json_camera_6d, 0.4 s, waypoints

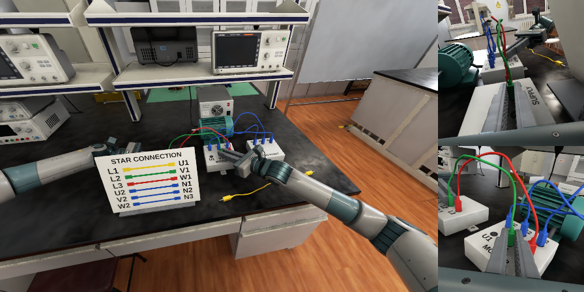R 14 29 711, -72 -24 66, 68 -47 56, 12. L -217 53 686, 98 8 21, 11 64 -76, 12. Base. Camera 547, 0 -77 -64
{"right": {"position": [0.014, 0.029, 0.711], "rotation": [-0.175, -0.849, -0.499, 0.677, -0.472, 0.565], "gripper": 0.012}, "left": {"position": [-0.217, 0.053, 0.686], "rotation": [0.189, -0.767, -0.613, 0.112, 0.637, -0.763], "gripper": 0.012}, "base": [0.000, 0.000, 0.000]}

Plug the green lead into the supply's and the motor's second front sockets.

{"right": {"position": [0.014, 0.029, 0.713], "rotation": [-0.196, -0.862, -0.467, 0.677, -0.464, 0.571], "gripper": 0.000}, "left": {"position": [-0.217, 0.052, 0.687], "rotation": [0.219, -0.769, -0.601, 0.114, 0.632, -0.767], "gripper": 0.000}, "base": [0.000, 0.000, -0.001]}
